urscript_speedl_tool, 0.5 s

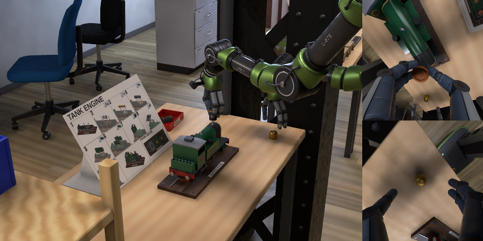R 341 831 1770, 5 99 -13, 39 -14 -91, 104, tips 0 -61 145, 12 59 147, -12 60 147. L 99 730 1626, 5 99 -13, -41 14 90, 17, tips 0 17 144, 12 -17 146, -12 -17 146. Base. Camera 1756, -1 42 91, 100 2 0

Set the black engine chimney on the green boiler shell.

speedl(in_tool([0.002, -0.002, 0.016, 0.00, 0.00, 0.02]), a=5) # right
rq_move(44) # right
set_thumb([0.000, 0.000, 0.000]) # right
set_index([0.000, 0.000, 0.000]) # right
set_middle([0.000, 0.000, 0.000]) # right
speedl(in_tool([0.001, 0.002, 0.001, 0.01, 0.00, -0.02]), a=5) # left
rq_move(250) # left
set_thumb([0.000, 0.000, 0.000]) # left
set_index([0.000, 0.000, 0.000]) # left
set_middle([0.000, 0.000, 0.000]) # left
set_base([0.000, 0.000, 0.000])
